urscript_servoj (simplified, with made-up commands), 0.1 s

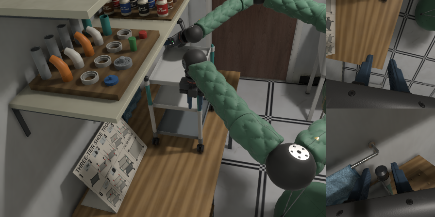R joints 97 38 -98 100 30 -83 -88, 972 -195 453, 82 -35 -45, -39 -92 0, 40. L joints 111 62 -100 115 -79 94 -37, 690 332 478, 2 1 -100, -100 -1 -2, 30. Torso joints 779. Base. Camera 446 1259 1298, 29 -70 -65, -95 -30 -10
right: servoj([1.6861, 0.6574, -1.7155, 1.7404, 0.5279, -1.4437, -1.5302])
right: rq_move(163)
left: servoj([1.9441, 1.0739, -1.7400, 1.9991, -1.3723, 1.6387, -0.6428])
left: rq_move(187)
set_torso([0.779])
set_base([0.000, 0.000, 0.0000])

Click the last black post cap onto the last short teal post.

right: servoj([1.6911, 0.6606, -1.7111, 1.7552, 0.5415, -1.4575, -1.5339])
set_base([0.000, 0.000, 0.0002])
